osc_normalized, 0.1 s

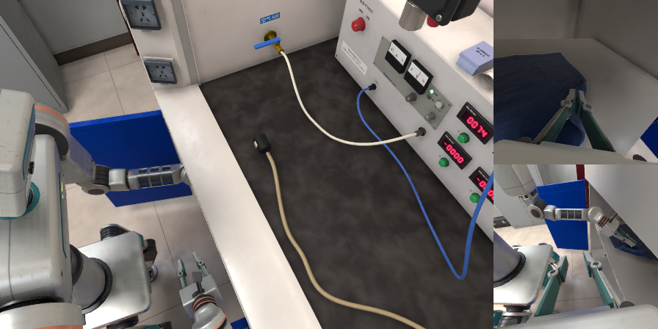R 418 -101 735, -11 86 -50, 99 15 4, 38. L 688 146 525, 75 -45 -48, -52 -86 0, 4. Camera 531 -480 1821, 13 51 -85, 95 -32 -4

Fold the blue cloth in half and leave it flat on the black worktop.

[0.000, 0.000, 0.000, 0.000, 0.000, 0.000, 0.48, -0.046, -0.069, 0.004, 0.000, 0.000, 0.000, 0.91]
